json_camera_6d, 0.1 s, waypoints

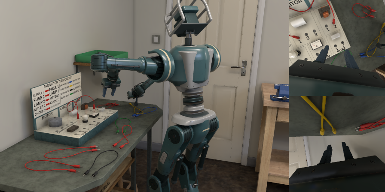R -99 12 2316, -33 26 91, -93 10 -36, 33. L -230 -10 1937, -26 77 59, 83 -14 54, 50. Base. Camera 701, 1 -96 -27
{"right": {"position": [-0.099, 0.012, 2.316], "rotation": [0.179, 0.962, -0.206, -0.928, 0.096, -0.359], "gripper": 0.033}, "left": {"position": [-0.230, -0.010, 1.937], "rotation": [-0.495, -0.626, 0.603, 0.831, -0.136, 0.540], "gripper": 0.050}, "base": [0.000, 0.000, 0.000]}

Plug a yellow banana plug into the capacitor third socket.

{"right": {"position": [-0.100, 0.019, 2.321], "rotation": [0.172, 0.962, -0.213, -0.930, 0.087, -0.357], "gripper": 0.022}, "left": {"position": [-0.230, -0.010, 1.937], "rotation": [-0.495, -0.626, 0.603, 0.831, -0.136, 0.540], "gripper": 0.050}, "base": [0.000, 0.000, 0.000]}
